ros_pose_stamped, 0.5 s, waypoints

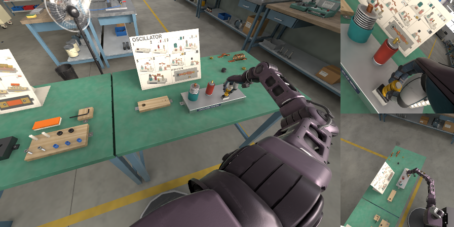R 392 -592 925, 2 2 -100, 100 -1 2, 13, tips 16 25 104, 24 49 105, 8 52 105, -9 36 47, -19 35 42. Base. Head -32 52. Camera 112 -44 1400, 52 -32 -79, -53 -85 0
pose: {position: {x: 0.3919, y: -0.5924, z: 0.9255}, orientation: {x: 0.710, y: 0.704, z: 0.014, w: 0.002}}
gripper: {position: 0.0129}
thumb: {thumb_x: 0.0155, thumb_y: 0.0249, thumb_z: 0.1043}
index: {index_x: 0.0242, index_y: 0.0492, index_z: 0.1048}
middle: {middle_x: 0.0080, middle_y: 0.0517, middle_z: 0.1046}
ring: {ring_x: -0.0087, ring_y: 0.0365, ring_z: 0.0467}
little: {little_x: -0.0189, little_y: 0.0350, little_z: 0.0424}
base: {forward: 0.0000, left: 0.0000, turn_left: 0.000}
head: {pan: -0.560, tilt: 0.907}

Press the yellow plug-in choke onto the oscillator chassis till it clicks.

pose: {position: {x: 0.3923, y: -0.5902, z: 0.9335}, orientation: {x: 0.708, y: 0.706, z: 0.015, w: 0.001}}
gripper: {position: 0.0001}
thumb: {thumb_x: 0.0155, thumb_y: 0.0299, thumb_z: 0.1029}
index: {index_x: 0.0228, index_y: 0.0476, index_z: 0.1045}
middle: {middle_x: 0.0070, middle_y: 0.0498, middle_z: 0.1039}
ring: {ring_x: -0.0088, ring_y: 0.0366, ring_z: 0.0466}
little: {little_x: -0.0186, little_y: 0.0350, little_z: 0.0423}
base: {forward: 0.0000, left: -0.0001, turn_left: 0.000}
